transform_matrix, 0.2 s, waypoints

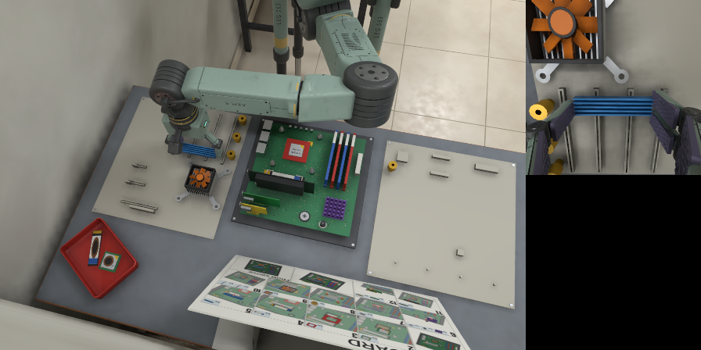R 591 -227 804, 0 0 -100, 0 -100 0, 91. Base. Camera 1014 102 1681, -40 -16 -90, -24 97 -7
matrix: 1.000 0.001 0.002 0.591 0.001 -1.000 0.000 -0.227 0.002 0.000 -1.000 0.804; gripper: 0.091
base: 0.000 0.000 0.000

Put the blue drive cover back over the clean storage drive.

matrix: 1.000 0.001 0.002 0.590 0.001 -1.000 0.001 -0.225 0.002 -0.001 -1.000 0.819; gripper: 0.082
